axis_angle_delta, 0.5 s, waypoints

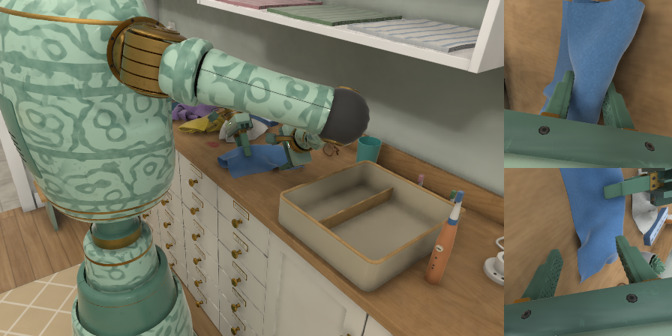R 454 -106 87, 13 73 -67, 11 66 74, 65. L 438 44 27, -11 -61 -79, 14 77 -62, 33. Base. Camera -200 -851 600, 52 70 -49, 81 -58 3

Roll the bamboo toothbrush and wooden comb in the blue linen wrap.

right position: 0.4 2.5 -0.3; rotation: 0.81 -0.18 -0.57 1.1; gripper: 6.2
left position: 0.0 0.0 0.0; rotation: 0.91 -0.41 -0.02 0.1; gripper: 2.9
base: 0.0 0.0 0.0
